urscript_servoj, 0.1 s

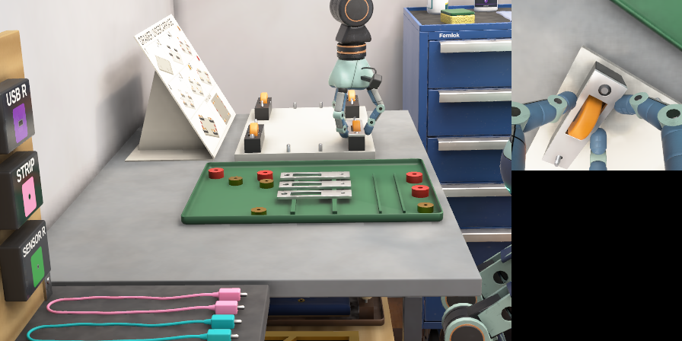R joints -16 13 123 -7 34 15, 357 106 815, 0 -1 -100, 99 12 0, 40, tips 0 -31 146, 22 15 145, -22 15 145. Torso joints 159. Base. Camera 208 1843 1238, 19 -94 -28, -98 -19 -4
servoj([-0.2850, 0.2266, 2.1380, -0.1252, 0.5922, 0.2638])
rq_move(183)
set_thumb([0.000, -0.031, 0.146])
set_index([0.022, 0.015, 0.145])
set_middle([-0.022, 0.015, 0.145])
set_torso([0.159])
set_base([0.000, 0.000, 0.0000])

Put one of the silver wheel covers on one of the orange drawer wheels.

servoj([-0.2853, 0.2281, 2.1385, -0.1261, 0.5901, 0.2650])
rq_move(210)
set_thumb([0.000, -0.027, 0.146])
set_index([0.021, 0.013, 0.145])
set_middle([-0.021, 0.013, 0.145])
